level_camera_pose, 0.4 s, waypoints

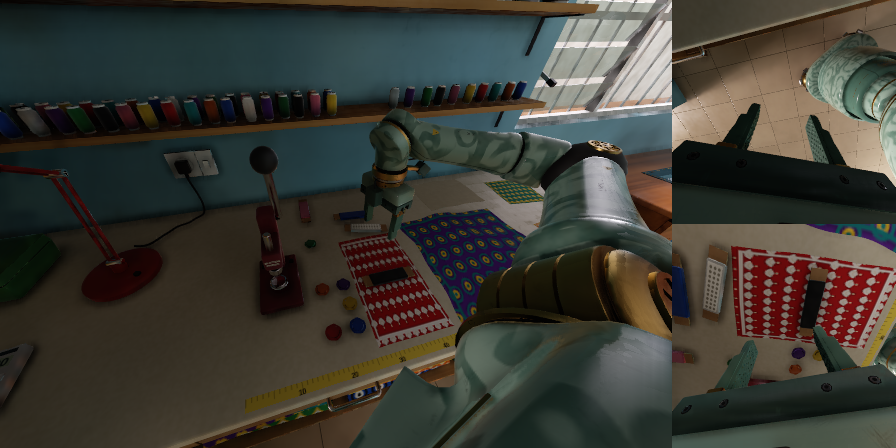R 106 349 414, -1 100 0, 57 1 -82, 72. L -331 368 -91, 1 100 0, 98 -1 -18, 59. Base. Head -45 40. Camera 633, 0 64 77, 100 0 0
R527587353499600500557501418072 L417592227501600500598499482059 B500500500 E500500

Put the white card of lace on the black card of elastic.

R526593364500600500543501410063
